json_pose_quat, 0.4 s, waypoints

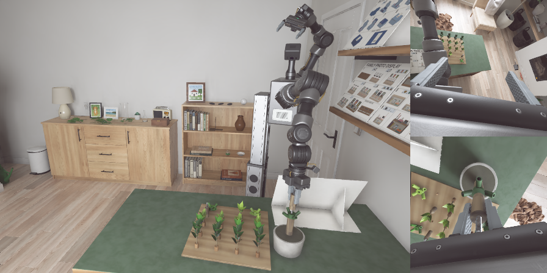R 199 -750 1056, 0 0 -100, 75 -66 0, 25. L 30 -176 1772, -32 -74 -59, -93 13 35, 110. Base. Camera 248 -1785 1627, -39 87 -29, 91 41 1
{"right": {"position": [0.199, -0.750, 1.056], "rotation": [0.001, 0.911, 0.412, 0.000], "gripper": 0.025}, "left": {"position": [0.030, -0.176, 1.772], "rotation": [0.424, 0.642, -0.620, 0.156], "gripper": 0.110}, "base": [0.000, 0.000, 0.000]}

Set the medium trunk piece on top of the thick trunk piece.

{"right": {"position": [0.199, -0.749, 1.046], "rotation": [0.001, 0.912, 0.410, -0.001], "gripper": 0.000}, "left": {"position": [0.030, -0.176, 1.773], "rotation": [0.422, 0.644, -0.618, 0.155]}}
